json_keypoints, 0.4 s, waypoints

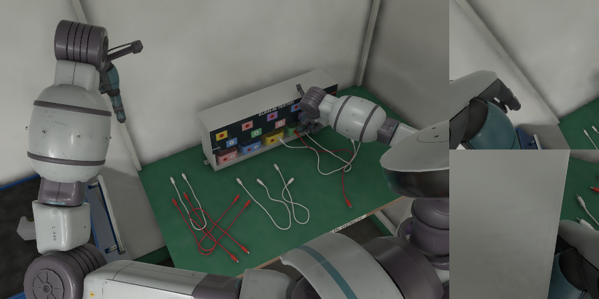R 809 -319 44, 31 36 -88, -9 -91 -41, 0, tips 22 45 132, 27 68 136, 9 56 79. L 686 376 606, 0 0 -100, -100 0 0, 84, tips 22 14 152, 22 -126 154, 8 -55 93. Base. Camera -124 405 1190, 64 -25 -73, -43 -90 -8
{"right": {"points": [771.9, -362.4, 149.2, 810.0, -309.8, 47.8, 808.3, -328.0, 39.6], "thumb": [22.2, 44.7, 132.5], "index": [27.2, 68.1, 136.2], "middle": [9.1, 55.9, 78.9]}, "left": {"points": [686.0, 376.5, 726.5, 633.9, 376.5, 606.6, 737.5, 376.2, 606.3], "thumb": [21.5, 13.8, 151.9], "index": [21.8, -125.6, 154.0], "middle": [8.2, -54.8, 93.2]}, "base": [0.0, 0.0, 0.000]}

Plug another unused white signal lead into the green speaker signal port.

{"right": {"points": [772.2, -362.4, 149.2, 810.0, -309.6, 47.8, 808.3, -328.2, 39.6], "thumb": [26.5, 60.7, 124.5], "index": [31.3, 50.9, 125.0], "middle": [9.1, 55.9, 78.8]}, "left": {"points": [686.6, 376.9, 724.7, 634.9, 376.9, 604.7, 738.4, 376.8, 604.7], "thumb": [21.5, 13.7, 151.9], "index": [21.6, -129.6, 152.5], "middle": [8.2, -54.1, 93.5]}, "base": [-0.3, 0.4, 0.000]}
